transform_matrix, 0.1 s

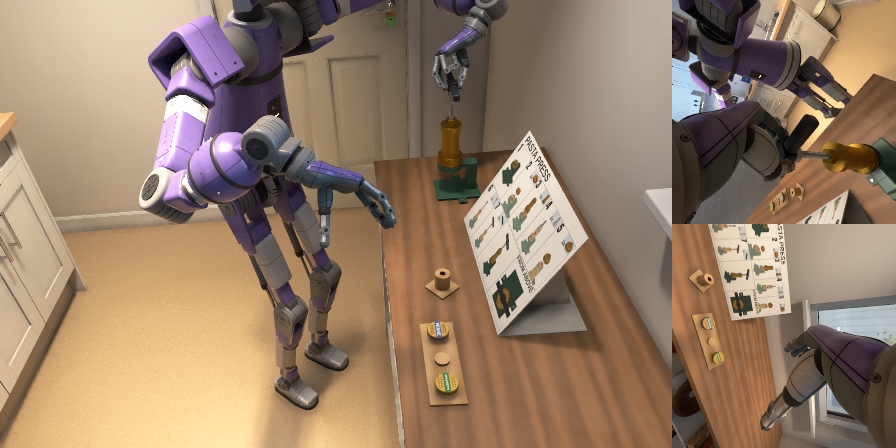R 537 -369 372, 57 -40 -72, 57 82 0, 96, tips 15 -12 123, 21 106 124, 4 106 125, -13 107 122. L 398 299 335, 26 -42 -87, 83 56 -2, 20, tips 13 -28 124, 24 -62 125, 8 -63 125, -10 -43 56. Base. Camera 1013 -1019 1014, -49 62 -61, 82 56 -9
right matrix: -0.589 0.571 0.571 0.537 0.411 0.821 -0.397 -0.369 -0.696 0.001 -0.718 0.372; gripper: 0.096; thumb: 0.015 -0.012 0.123; index: 0.021 0.106 0.124; middle: 0.004 0.106 0.125; ring: -0.013 0.107 0.122
left matrix: -0.498 0.827 0.260 0.398 0.716 0.562 -0.416 0.299 -0.489 -0.021 -0.872 0.335; gripper: 0.020; thumb: 0.013 -0.028 0.124; index: 0.024 -0.062 0.125; middle: 0.008 -0.063 0.125; ring: -0.010 -0.043 0.056
base: 0.000 0.000 0.000

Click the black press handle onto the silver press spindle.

right matrix: -0.590 0.571 0.570 0.537 0.411 0.821 -0.397 -0.369 -0.695 0.000 -0.719 0.371
left matrix: -0.499 0.827 0.258 0.399 0.716 0.562 -0.415 0.300 -0.488 -0.022 -0.872 0.326; gripper: 0.004; thumb: 0.022 -0.081 0.091; index: 0.019 -0.034 0.112; middle: 0.005 -0.035 0.109; ring: -0.010 -0.042 0.057
